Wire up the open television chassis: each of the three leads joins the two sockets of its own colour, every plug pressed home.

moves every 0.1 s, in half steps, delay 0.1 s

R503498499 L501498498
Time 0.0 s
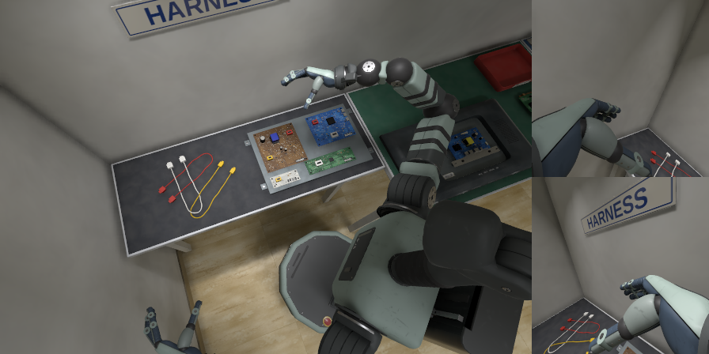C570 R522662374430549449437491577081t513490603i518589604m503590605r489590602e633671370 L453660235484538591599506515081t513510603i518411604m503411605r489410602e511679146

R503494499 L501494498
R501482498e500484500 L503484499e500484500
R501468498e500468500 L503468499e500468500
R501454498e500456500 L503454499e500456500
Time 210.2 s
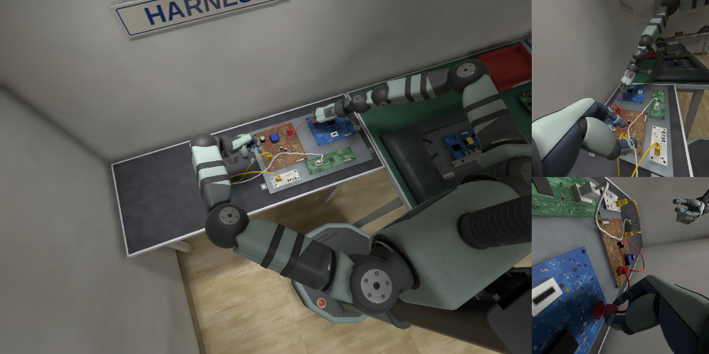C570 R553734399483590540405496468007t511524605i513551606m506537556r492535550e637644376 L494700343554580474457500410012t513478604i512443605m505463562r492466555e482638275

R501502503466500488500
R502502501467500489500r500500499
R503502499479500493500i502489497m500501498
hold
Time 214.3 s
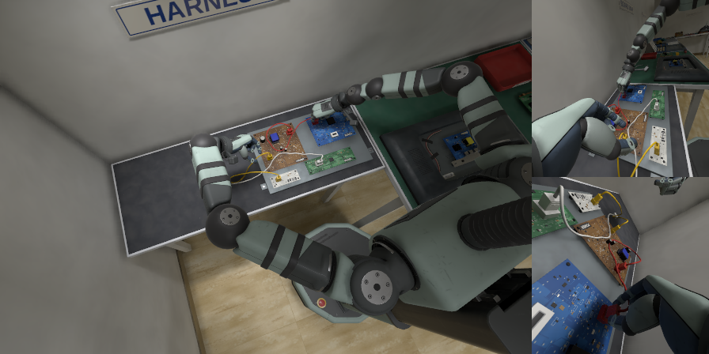C570 R553736399493598517401495486006t507526604i513550606m506538553r492536547e632645375 L494700343554580474457500410012t513478604i512443605m505463562r492466555e482638275

hold
hold
hold
R509514500499502502500
R509512500497502505500
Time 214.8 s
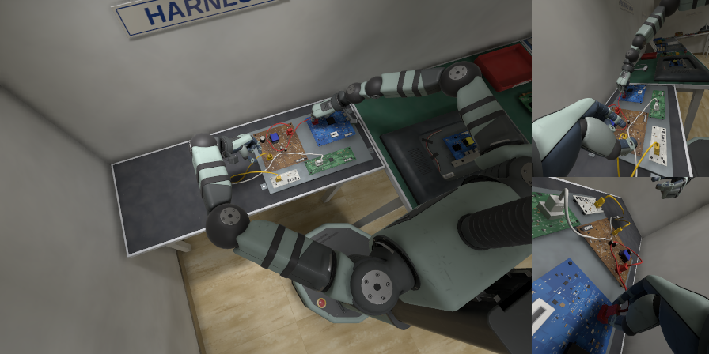C570 R553736399493598517402496482006t507526604i513550606m506538553r492536547e632645375 L494700343554580474457500410012t513478604i512443605m505463562r492466555e482638275

R511512501495502509500
R512510500494504511500
R512510500495504509500
R509510500497502505500
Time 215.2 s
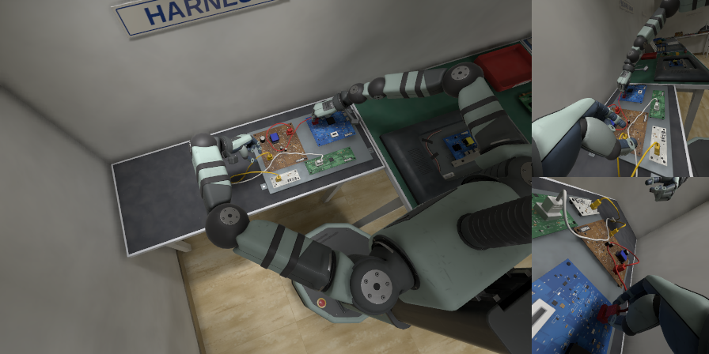C570 R553735399488598515402491484006t507526604i513550606m506538553r492536547e635647376 L494700343554580474457500410012t513478604i512443605m505463562r492466555e482638275

R509510500498502504500
hold
hold
Rt508529488i506471485
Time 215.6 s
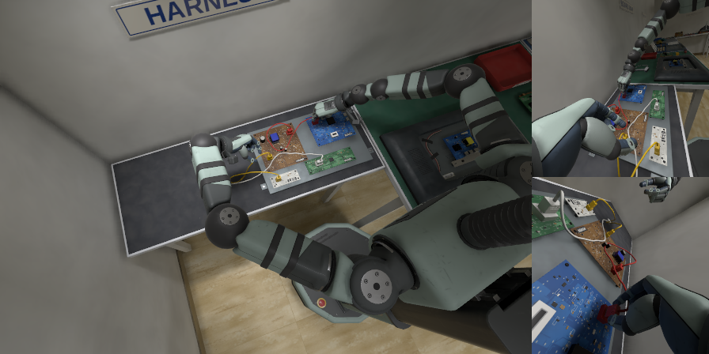C570 R554735399484598513402485486006t507526604i513550606m506538553r492536547e637648376 L494700343554580474457500410012t513478604i512443605m505463562r492466555e482638275

R508514498t509531486i507469483
R510518499498500499500t509532486i507468483
R512520500496500500500
R511520501493500501500
R511522501492500498500
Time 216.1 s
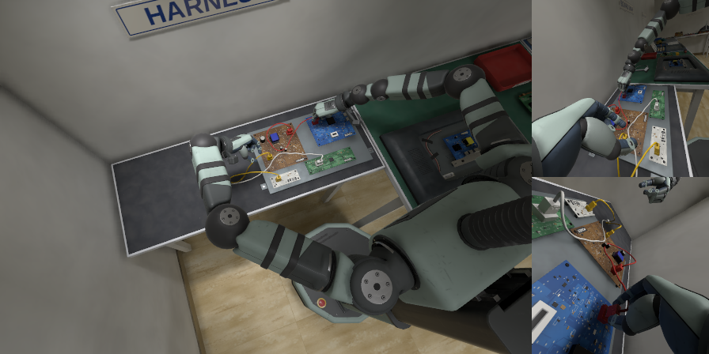C570 R554736399482598512402484486005t506527604i513550606m506538553r492536547e637649376 L494700343554580474457500410012t513478604i512443605m505463562r492466555e482638275

R511524501
R510524499499500497500
R511524497505500498500
R511524497509500500500
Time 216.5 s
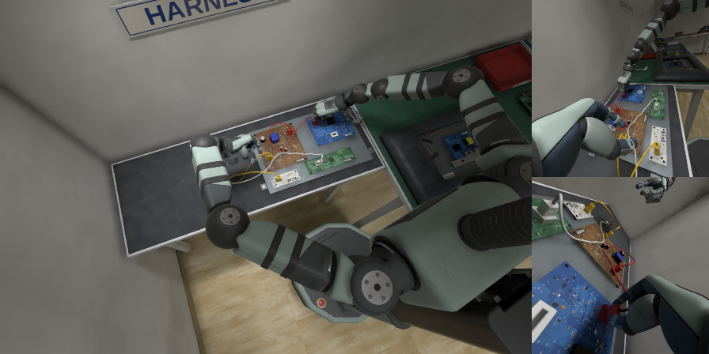C570 R554736399482598510402483486005t506527604i513551606m506538553r492536547e637650376 L494700343554580474457500410012t513478604i512443605m505463562r492466555e482638275

R512524495511500501500
R511524497504500500500
R509522500497500496500
R508522502494500494500
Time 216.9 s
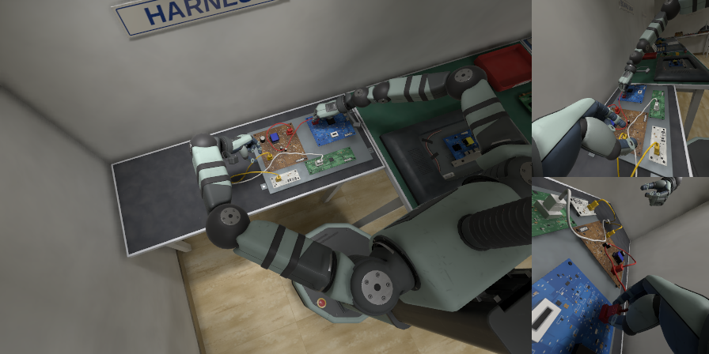C570 R554736399479597516403482485005t506527604i513551606m506538553r492536547e639650376 L494700343554580474457500410012t513478604i512443605m505463562r492466555e482638275

R508522502494500494500
R509524500
hold
hold
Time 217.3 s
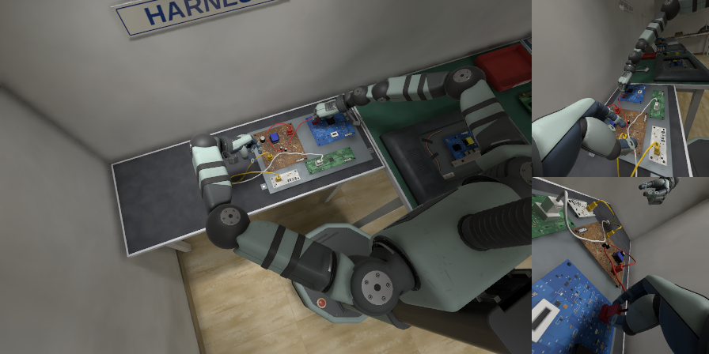C570 R554736399480597513403482485005t506527604i513551606m506538553r492536547e638650376 L494700343554580474457500410012t513478604i512443605m505463562r492466555e482638275

R509524500497502496500t511535483i508465479
R509524500497504496500t512539479i509461474
R509526500497506496500t512540478i509460473
R512528500499506497500
R512528500499506497500
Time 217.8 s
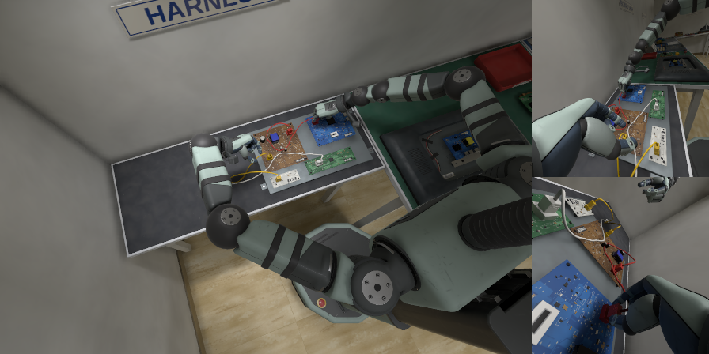C570 R554736399481597513402482488004t505527604i513550606m506538553r492536547e638650376 L494700343554580474457500410012t513478604i512443605m505463562r492466555e482638275

hold
R510528499498502495500
R509530500
hold
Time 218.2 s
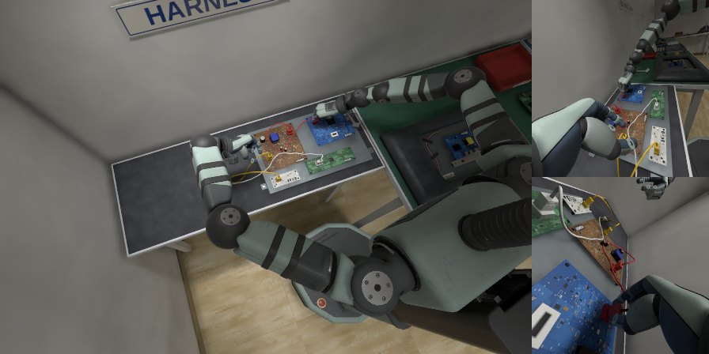C570 R554737399481597514402482491004t504528603i514551606m506538553r492536547e638650376 L494700343554580474457500410012t513478604i512443605m505463562r492466555e482638276

hold
R512528500
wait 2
R512526500t513535482i508462477
R509520500497498496500t513533484i507464479
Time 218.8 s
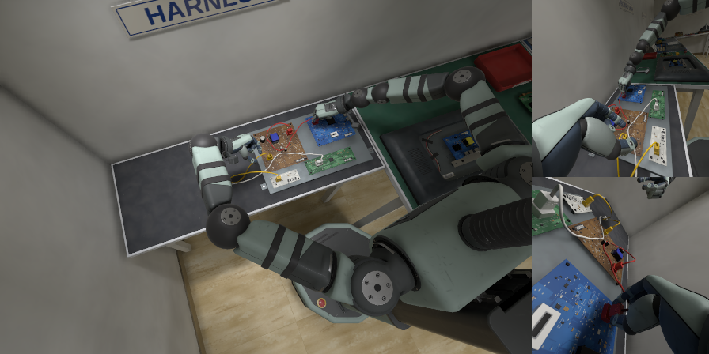C570 R554737399481597514402482491004t504528603i514551606m506538553r492536547e638650376 L494700343554580474457500410012t513478604i512443605m505463562r492466555e482638276

R508516502496494495500t512531486i506466482
R508514502494490494500t512530487i506467483
R507512504494486494500t511529487i506468483
R507512504493482496500t511529488i506468484
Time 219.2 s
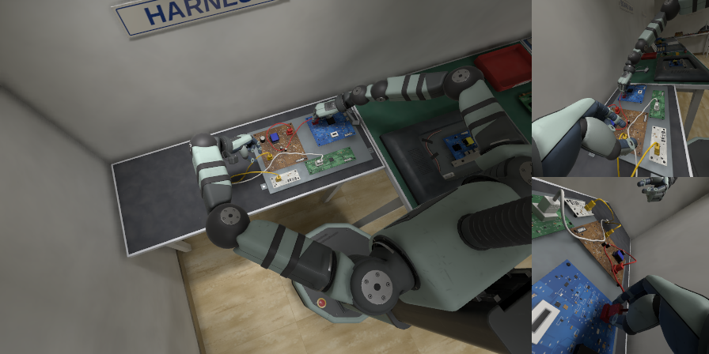C570 R554737399482598510402484486004t505528604i514551606m506538552r492536547e637650376 L494700343554580474457500410012t513478604i512443605m505463562r492466555e482638275

R507512504493482496500t510529488i506469484
R505510503495486497500t509528488
R506510501497492496500i506469485
R506510501499496497500i506470485
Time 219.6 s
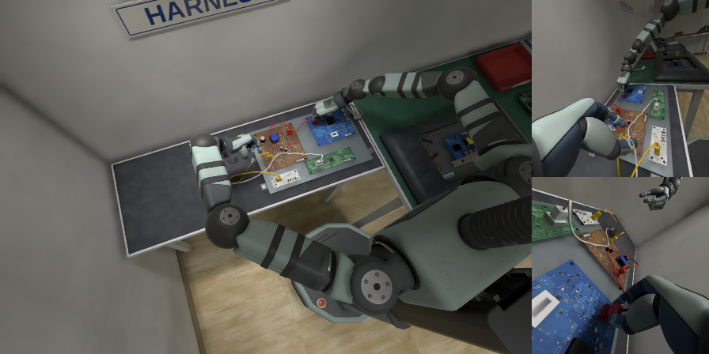C570 R554737400483598504404484476005t507527604i513551606m506538552r492536547e634651375 L494700343554580474457500410012t513478604i512443605m505463562r492466555e482638275

Rt508528488
hold
R505510498498500499500
hold
hold
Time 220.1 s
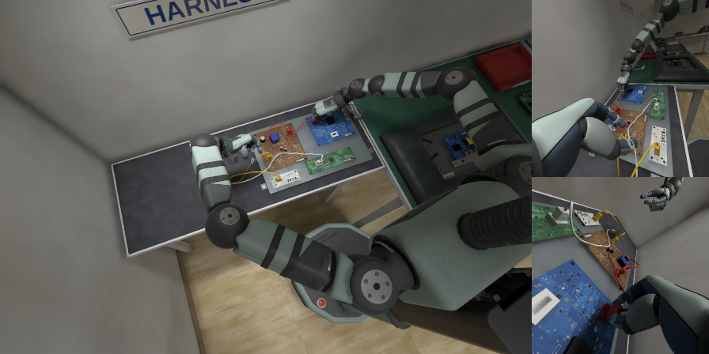C570 R554737400483598504404485475005t508527604i513551607m506538552r492536547e633651375 L494700343554580474457500410012t513478604i512443605m505463562r492466555e482638275

R507512499t509535483i508463479
R507518499499498502500t509537481i508462477
R509520500498494504500
R512522500497492505500
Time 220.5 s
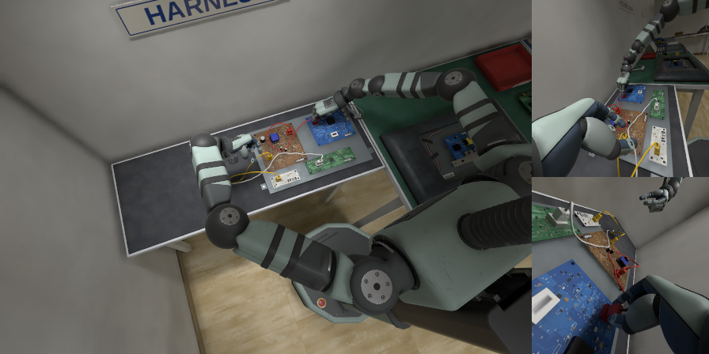C570 R554737400481598503405483474005t507527604i513551607m506538552r492536547e633651375 L494700343554580474457500410012t513478604i512443605m505463562r492466555e482638275

R511524501498492504500
R509526500498492499500
R508526498501492494500
R506526497502494488500
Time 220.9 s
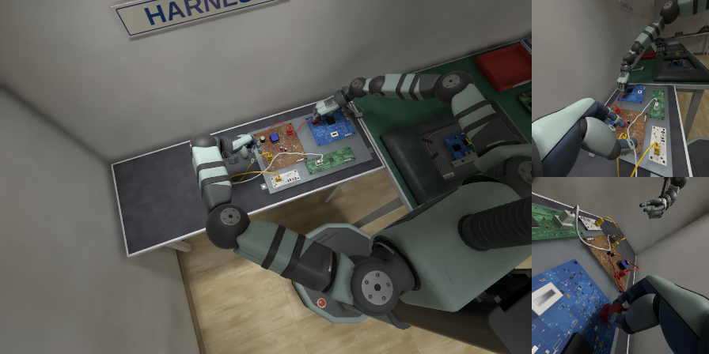C570 R554737400478598501407480469005t508528604i513552607m506538552r492536547e633654375 L494700343554580474457500410012t513478604i512443605m505463562r492466555e482638275

R506524497502498488500
R508524498499502493500
R510526499497502501500
R512526500494502506500
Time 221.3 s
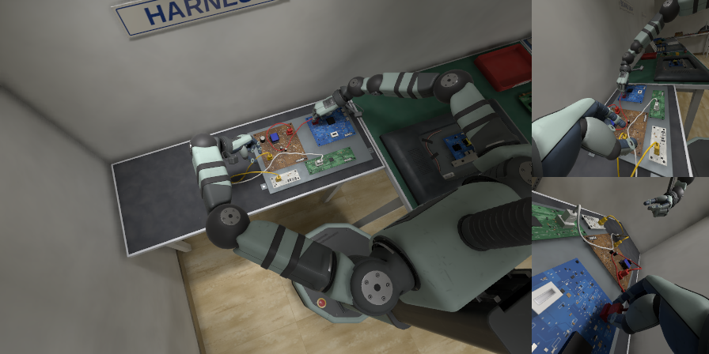C570 R554737400482598503407484468005t508527604i513552607m506538552r492536547e631652375 L494700343554580474457500410012t513478604i512443605m505463562r492466555e482638276

R513526500494500506500
R512526500498498499500
R510526499501496494500
R508524498
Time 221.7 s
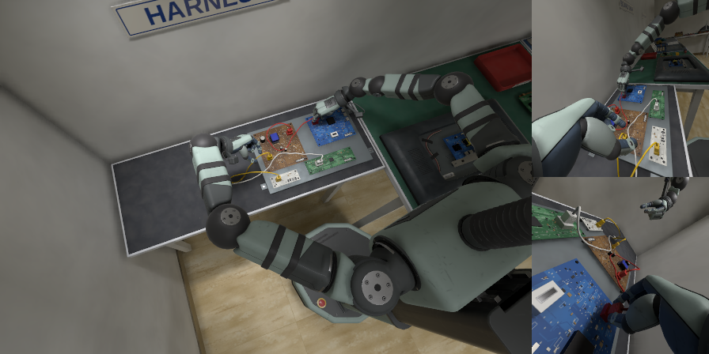C570 R554737400478598501408480468005t508528604i513552607m506538552r492536547e632654375 L494700343554580474457500410012t513478604i512443605m505463562r492466555e482638275

hold
hold
R508526498t510541475i510456469
R510528499498496495500t510542474i510455468
R510530499499494493500t510542473
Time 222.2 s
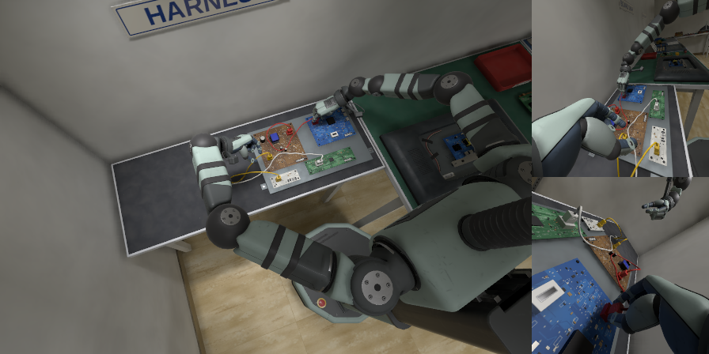C570 R554737400479598502408481467004t509529604i513553607m506538552r492536547e632654375 L494700343554580474457500410012t513478604i512443605m505463562r492466555e482638275

R507530495500492491500i511454467
R506530494501492489500t510540474
R506528494501490489500
R506528494
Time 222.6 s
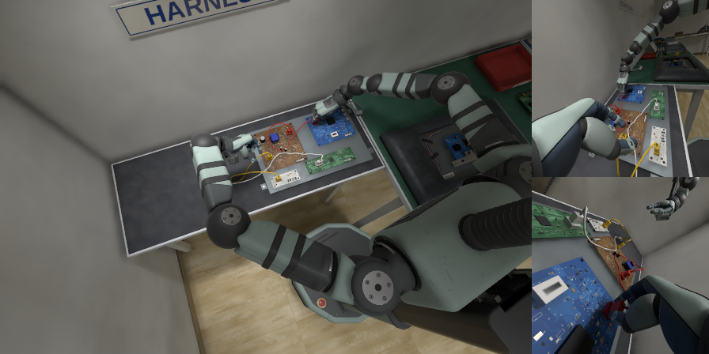C570 R555738400483599502409485462003t509532603i512556607m506538552r492536547e629654374 L494700343554580474457500410012t513478604i512443605m505463562r492466555e482638276

R507528495497500501500
R507528495494506506500
R509528496495506509500
R508528498
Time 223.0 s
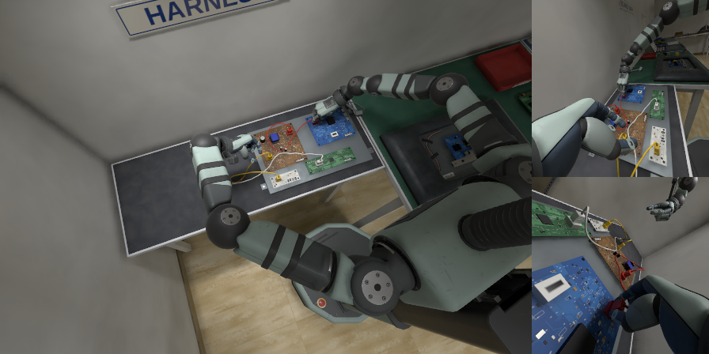C570 R555739401481598501409483462002t510533603i512557607m506538552r492536547e630655374 L494700343554580474457500410012t513478604i512443605m505463562r492466555e482638275

R506528497499494497500t509536476
R503528495499492493500
R501528494499496493500
R502530492499500493500
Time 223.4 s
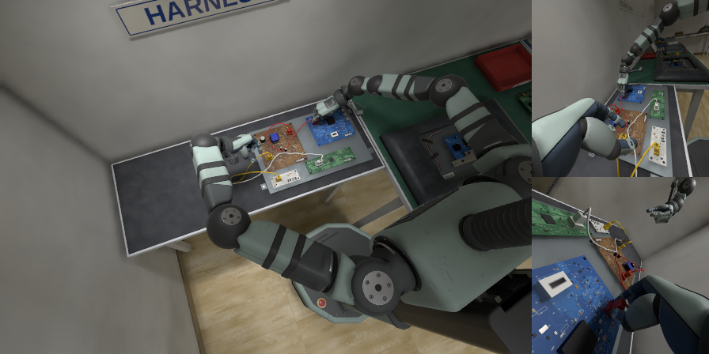C570 R555739401479598500410481461001t510535602i512559607m506538552r492536547e629656374 L494700343554580474457500410012t513478604i512443605m505463562r492466555e482638276

hold
hold
R498510495501500498500
R494494494502500501500t507529483i510452474
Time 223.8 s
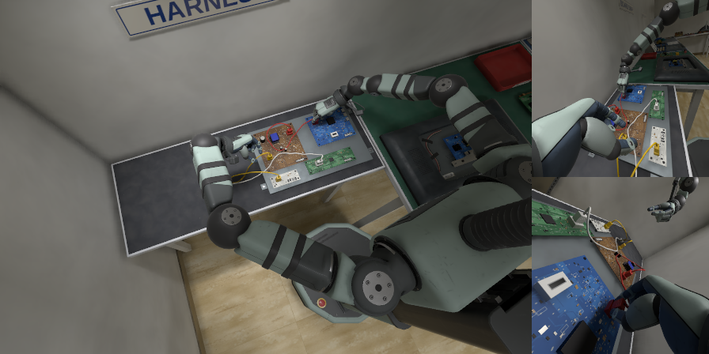C570 R555739401481598501410483461001t510535602i512559607m506538552r492536547e629656374 L494700343554580474457500410012t513478604i512443605m505463562r492466555e483638276

R494490494t506524487i508457480
R496490495t505522490i507461484
Rt505520491i506465486
Rt504518493i505471489
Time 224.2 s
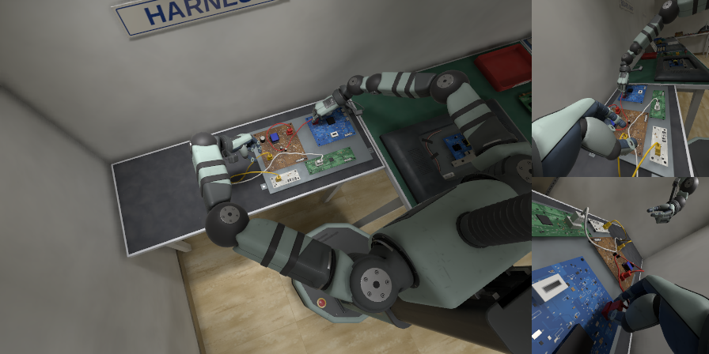C570 R554738401481598501410483461003t511531604i513556607m506538552r492536547e630653374 L494700343554580474457500410012t513478604i512443605m505463562r492466555e482638275

hold
hold
R501496498502502501500t504519493i505474490
R501498498t503518494i504475491
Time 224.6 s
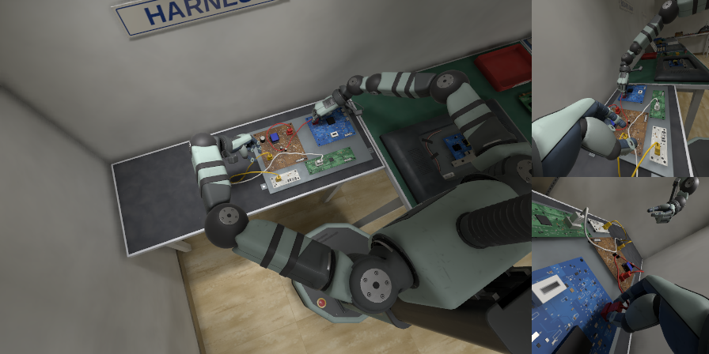C570 R554738400481598502410483461005t511529604i512554607m506538552r492536547e630653374 L494700343554580474457500410012t513478604i512443605m505463562r492466555e482638275

R501498498502502501500t503512496i503482494m500500502r500499502
Rt502500499i500495497m500499504r500499504
R504498497500500500500t501493500i498504498m500498507r500498507
Rt501492500i499506498m500499506r500498506
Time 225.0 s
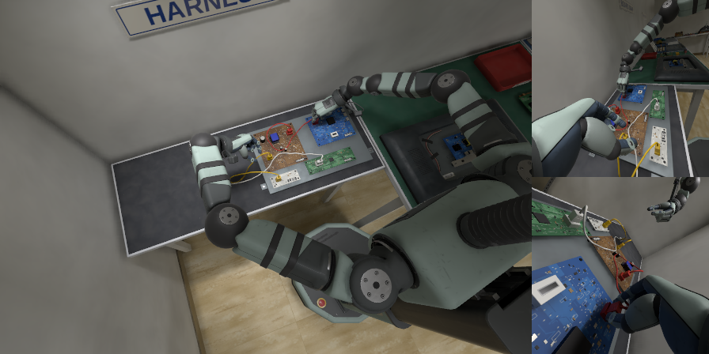C570 R554738400481598503409484462007t511526604i513554607m506537554r492535550e630652374 L494700343554580474457500410012t513478604i512443605m505463562r492466555e482638275

R504500497t501492500i499506499m499500506r500499504
Rt501496500i500504499m499500505r500500502
Rt500499500i500502500m499501505
R503500495t500499500m500501506r500500501
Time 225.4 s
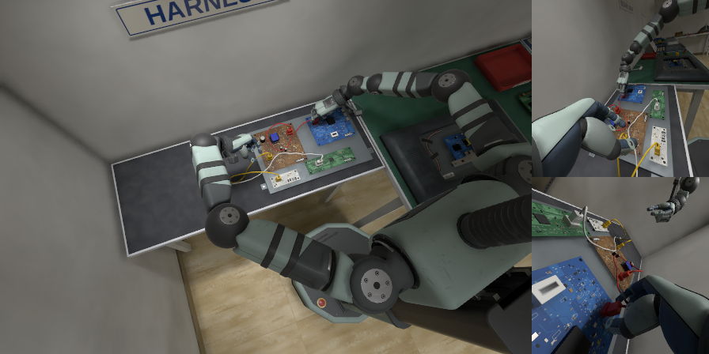C570 R554737401481598503409484462017t513519604i512560605m505536559r492534555e630652374 L494700343554580474457500410012t513478604i512443605m505463562r492466555e482638275

R506496481t500496500i500504500m500502506
R513488464
R516478458
R513468464t500498500m500500501
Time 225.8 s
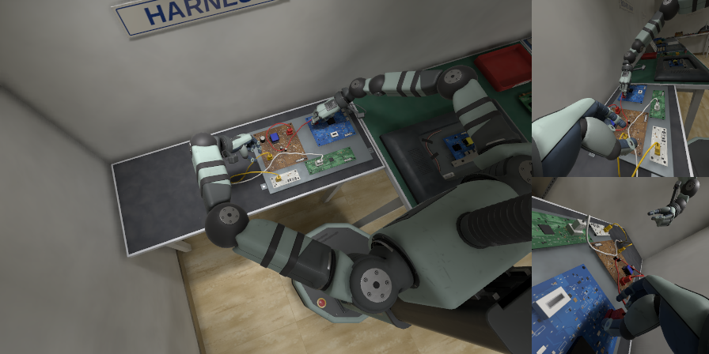C570 R555736397481598503409483462021t513516604i513563605m505537565r492534555e633649375 L494700343554580474457500410012t513478604i512443605m505463562r492466555e482638275

R511460472m500500499
R508456477m500500498
R507454483m500500498
R505450487498502499500t500501500i500499500m500499497
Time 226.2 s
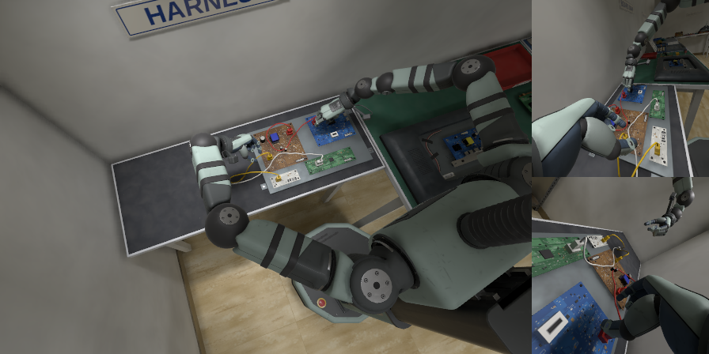C570 R557729391481598503409484462024t513515604i513565605m505537565r492534555e638641376 L494700343554580474457500410012t513478604i512443605m505463562r492466555e482638275

R501430489495508497500t500502500
R495410488489516496500t500507499i500495500m500500497r500500499e522452494
R494404485483524493500t500501500i500499500m500500499r500499500e523454492
R493412483480528491500t500504500i500497500r500500499
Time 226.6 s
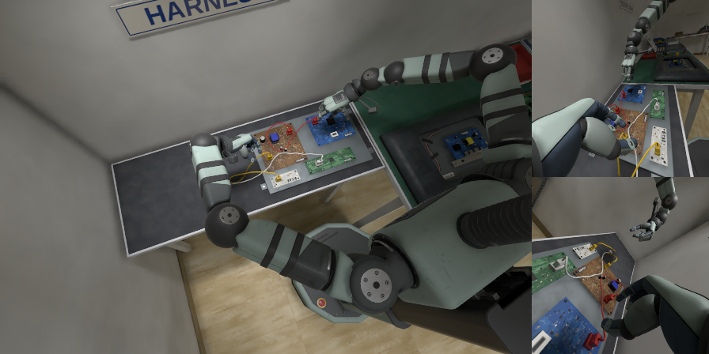C570 R557712388483599499406484470019t513518604i513562605m505537562r492534555e642631375 L494700343554580474457500410012t513478604i512443605m505463562r492466555e482638275

R492432482480532491500t500497500i500501500m500500501r500500501
R491454484480532491500t500498500
R492474485480532491500
R492488485480532491500
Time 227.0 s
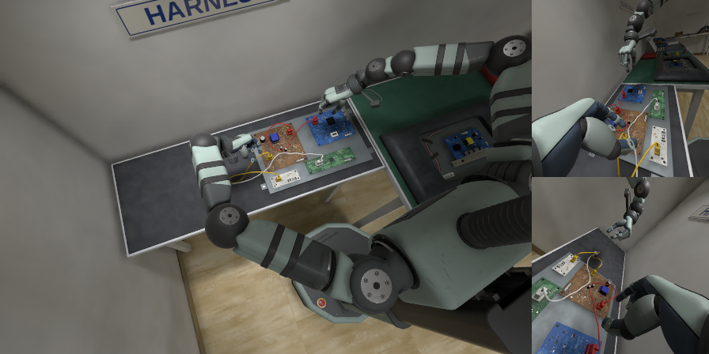C570 R555700385488599489401487492020t513517604i513562605m505537562r492534556e646623373 L494700343554580474457500410012t513478604i512443605m505463562r492466555e482638275

R493496483481532492500
R493498480484532491500
R494498481484534491500
R493500483485534494500
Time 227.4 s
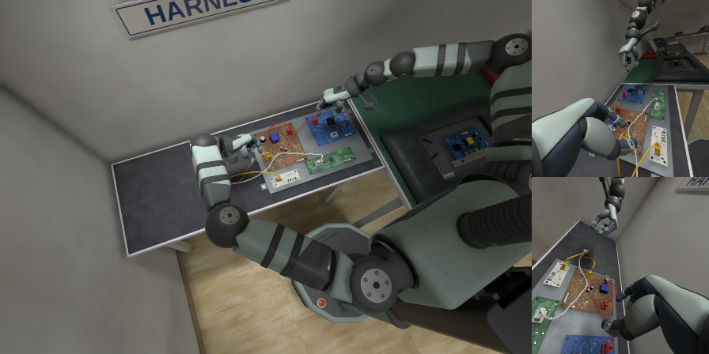C570 R554699381490597479402494517021t512517604i513563605m505537562r492534556e645622373 L494700343554580474457500410012t513478604i512443605m505463562r492466555e482638275

R493500483487536495500
R494500481487536495500
R494498481489536496500
R496500482489536499500
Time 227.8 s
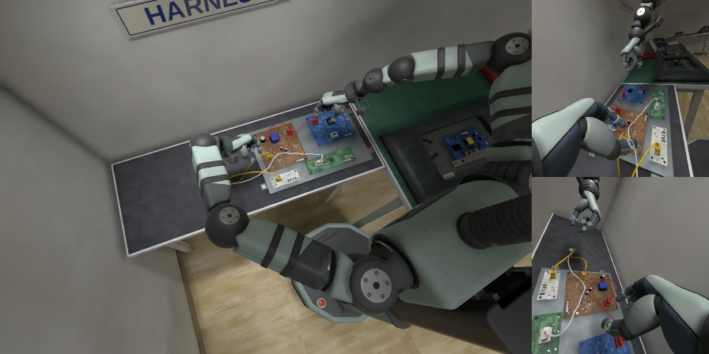C570 R552699377488595471411502545021t512516604i513563605m505537562r492534556e644621372 L494700343554580474457500410012t513478604i512443605m505463562r492466555e482638275

R495500484493538501500e494508503
R496502482494538503500e492506502
R498504483495538504500e488502500
R498504483498538508500
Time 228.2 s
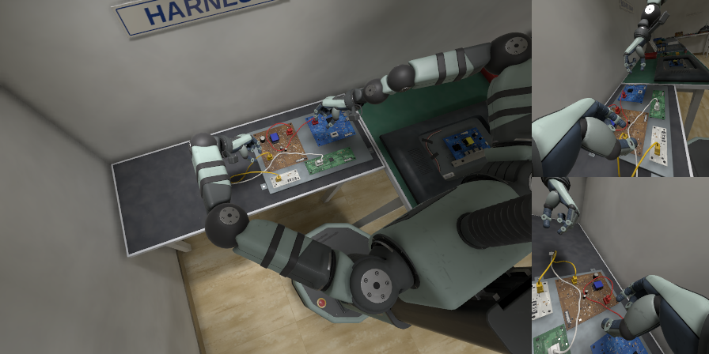C570 R550699374478593470426504567021t512516604i513563605m505537562r492534556e642621372 L494700343554580474457500410012t513478604i512443605m505463562r492466555e482638275

R497502485501536510500
R499500486500534512500
R501498489500522509500
hold
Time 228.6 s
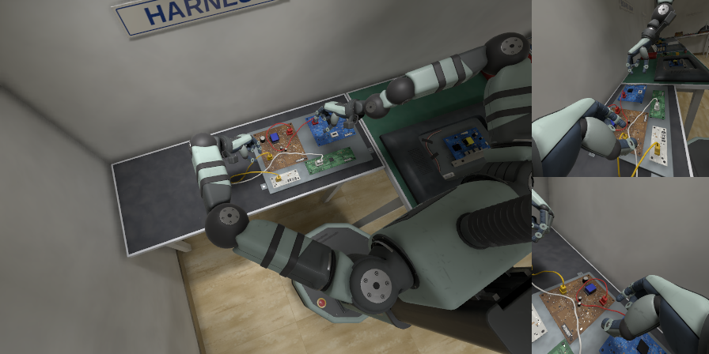C570 R549699371465591477445500584021t512516604i513563605m505537562r492534556e640621372 L494700343554580474457500410012t513478604i512443605m505463562r492466555e482638275

hold
hold
B499504503
B497513510
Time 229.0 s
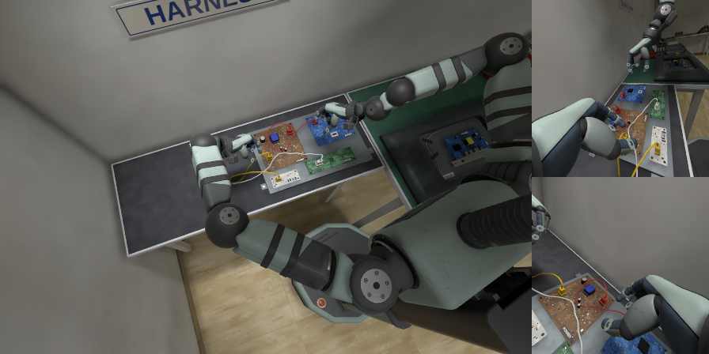C570 R549699371464591478446499584021t512516604i513563605m505537562r492534556e639621372 L494700343554580474457500410012t513478604i512443605m505463562r492466555e482638275

B493527521
B489540531
B486550538
B485554541
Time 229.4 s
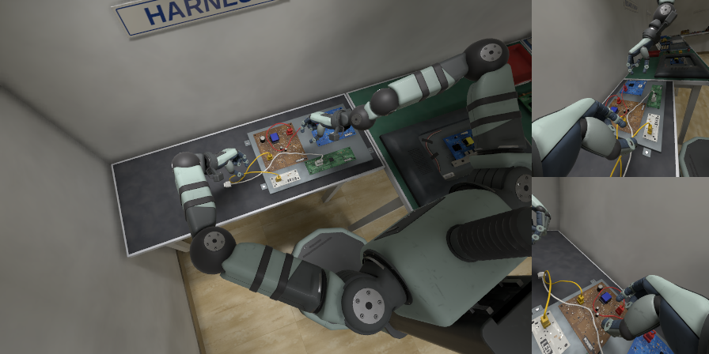C570 R533699358466591475441500581021t512516604i513563605m505537562r492534556e626621366 L480700327556580477463499407013t513478604i512443605m505463562r492466555e474638261

B485554541
B486548537
B489538530
B493525520
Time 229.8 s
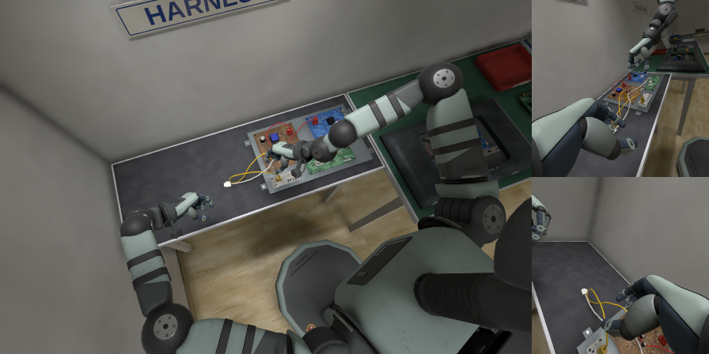C570 R508699334469591472433499574021t512516604i513563605m505537562r492534556e598621351 L458700297558580484473500404013t513478604i512443605m505463562r492466555e459638228

B497512509
hold
hold
hold
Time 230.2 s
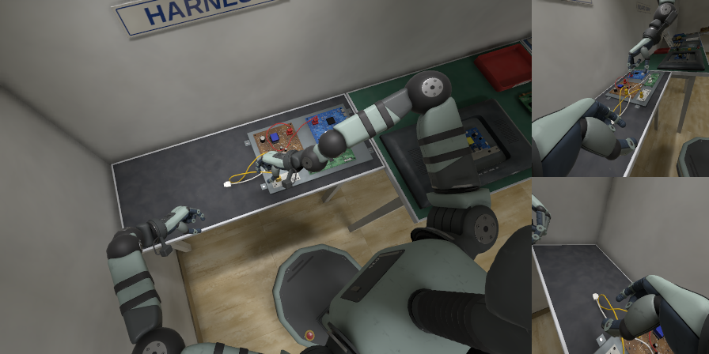C570 R501699326470591471430500572021t512516604i513563605m505537562r492534556e590621346 L453700287559580486476500403013t513478604i512443605m505463562r492466555e456638218

hold
hold
hold
hold
